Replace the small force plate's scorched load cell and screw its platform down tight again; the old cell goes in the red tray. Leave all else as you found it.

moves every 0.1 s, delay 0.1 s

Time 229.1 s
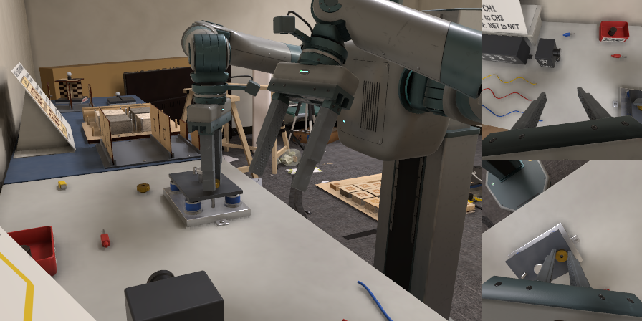C518 R488578457500600500463500407029e483507543 L516554397464588470437500577080e607524375

R501500501499572500500
R501500501499571500500e505488498
R501500501499571500500
R501500501499571500500
R501500501499572500500
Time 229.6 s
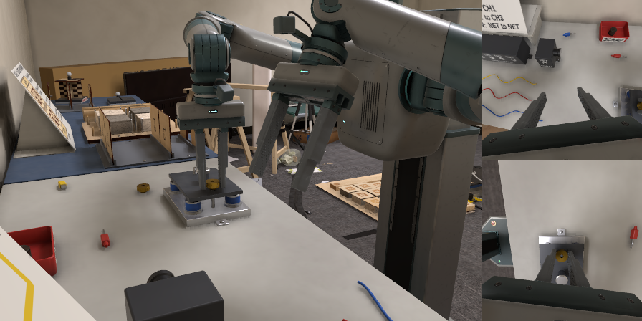C518 R489578458500600500401500485029e485501542 L516554397464588470437500577080e607524375

R501500500500572500500
R501500500500572500500e508487495
R501500500500571500500
R501500500499571500500
R501500501499571500500e511482495
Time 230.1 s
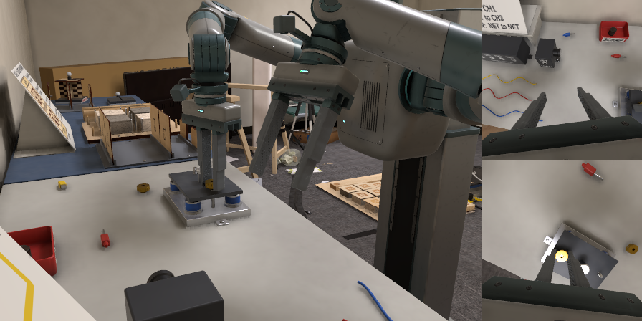C518 R489578457500600500437500578029e488495541 L516554397464588470437500577080e607524375

R501500501499572500500
R501500501500572500500
R501500501500572500500
R501500501500571500500
R501500501500568500500
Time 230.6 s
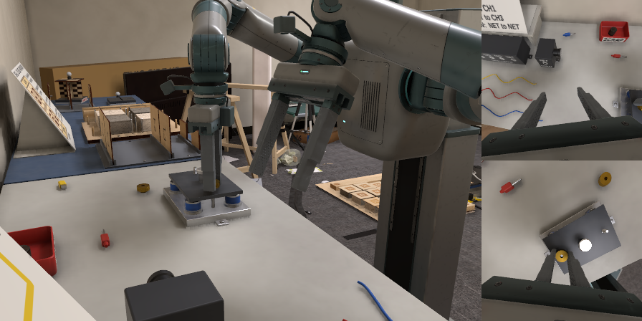C518 R489578457500600500536500593029e493487540 L516554397464588470437500577080e607524375

R501500501500548500500
R501500501500526500500
hold
hold
hold
